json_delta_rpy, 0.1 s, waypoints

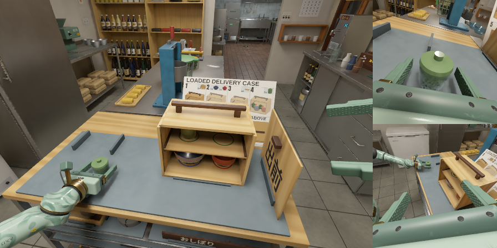R 419 -185 1203, 35 85 -40, 93 -27 25, 110. L 592 399 865, 97 -1 -24, -1 -100 0, 88. Base. Head 9 33. Camera 163 13 1371, 83 12 -55, 15 -99 0

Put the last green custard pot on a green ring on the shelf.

{"right": {"position": {"x": 0.1, "y": 0.1, "z": -0.4}}, "left": {"position": {"x": -0.9, "y": 0.9, "z": -1.1}, "rotation": {"roll": -0.3, "pitch": 0.3, "yaw": -0.8}, "grip": 0.44}, "base": {"forward": 0.0, "left": 0.2, "turn_left": -0.1}, "head": {"pan": 0.0, "tilt": 0.1}}
